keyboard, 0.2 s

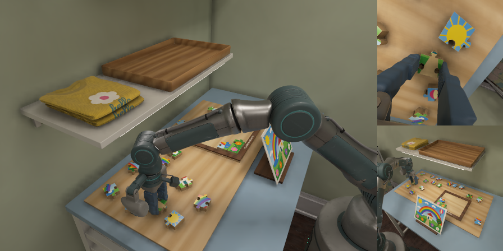R -117 669 545, 0 100 0, -40 0 -92, 44. Base. Camera 694, -1 54 84, 100 1 0

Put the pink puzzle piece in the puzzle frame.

> r4 x10
